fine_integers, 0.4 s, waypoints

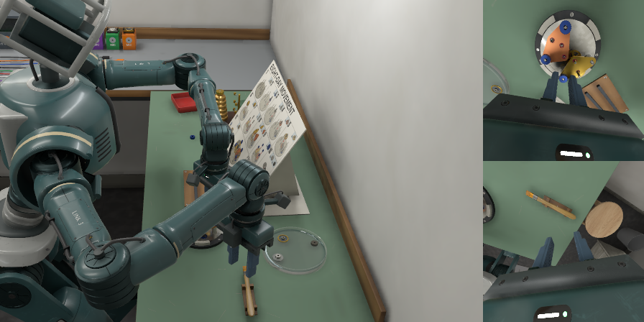R 400 -369 141, 0 0 -100, 56 -83 0, 40. L 387 -74 57, 0 0 -100, -53 85 0, 21. Base. Camera 201 -1179 935, 18 82 -55, 98 -19 5
39965,-36893,14107,-30025,-9181,36,3981,38710,-7388,5688,-8649,30166,4,2070,0,0,0

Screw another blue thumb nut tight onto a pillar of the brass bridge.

39983,-36888,14130,-30026,-9181,25,3981,38704,-7395,5650,-8577,30190,-1,0,-1,19,-1
